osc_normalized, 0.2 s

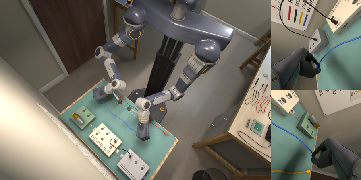R 426 -244 896, -19 -45 -87, 91 -41 1, 2, tips 15 33 124, 16 56 126, 7 44 67, -10 41 59, -21 40 54. L 472 177 896, -7 48 -87, -98 -18 -2, 2, tips 15 -33 124, 16 -56 126, 6 -44 67, -10 -42 60, -21 -41 54. Base. Camera 704 167 1819, -45 -22 -87, -56 82 8

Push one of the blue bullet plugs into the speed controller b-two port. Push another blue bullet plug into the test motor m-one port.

[0.070, -0.070, 0.166, 0.161, -0.087, -0.121, 1.00, 0.000, 0.000, 0.000, 0.000, 0.000, 0.000, 0.000, 0.000, 0.000, 0.000, 0.000, 0.000, 0.000, 0.000, 0.000, 0.063, -0.138, 0.172, -0.174, -0.039, 0.132, 1.00, 0.000, 0.000, 0.000, 0.000, 0.000, 0.000, 0.000, 0.000, 0.000, 0.000, 0.000, 0.000, 0.000, 0.000, 0.000, 0.000, 0.000, 0.000]
